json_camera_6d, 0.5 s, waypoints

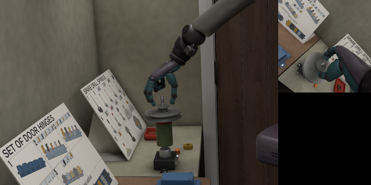R 77 28 1423, 7 97 21, -100 7 -1, 46, tips 15 16 124, 24 77 125, 6 77 125, -10 41 57, -22 41 52. Base. Camera 559, -7 -98 -21
{"arm": {"position": [0.077, 0.028, 1.423], "rotation": [0.023, 0.212, -0.977, -0.997, 0.073, -0.007], "gripper": 0.046, "thumb": [0.015, 0.016, 0.124], "index": [0.024, 0.077, 0.125], "middle": [0.006, 0.077, 0.125], "ring": [-0.010, 0.041, 0.057], "little": [-0.022, 0.041, 0.052]}, "base": [0.000, 0.000, 0.000]}

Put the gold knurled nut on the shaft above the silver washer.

{"arm": {"position": [0.110, -0.003, 1.474], "rotation": [-0.054, 0.219, -0.974, -0.996, 0.056, 0.068], "gripper": 0.053, "thumb": [0.015, 0.012, 0.124], "index": [0.024, 0.080, 0.125], "middle": [0.007, 0.080, 0.125], "ring": [-0.010, 0.040, 0.065], "little": [-0.021, 0.039, 0.059]}, "base": [0.000, 0.000, 0.000]}
